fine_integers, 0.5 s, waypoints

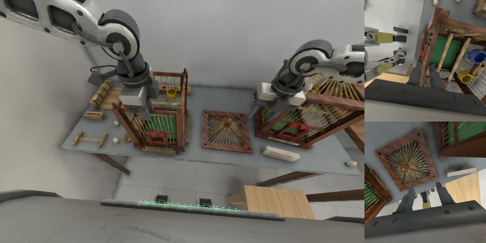R 400 -258 202, 0 0 -100, -20 -98 0, 54. L 346 128 255, 1 0 -100, 100 -2 1, 23. Base. Head 4 55. Camera 112 5 550, 57 4 -82, 7 -100 0
40044,-25823,20154,31236,-3145,33,5382,34603,12781,25489,22417,21959,108,2306,0,0,0,697,9579

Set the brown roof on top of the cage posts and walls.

40039,-25847,20232,31236,-3146,35,5382,34611,12783,26537,22379,22037,28,2379,56,1,0,690,9574
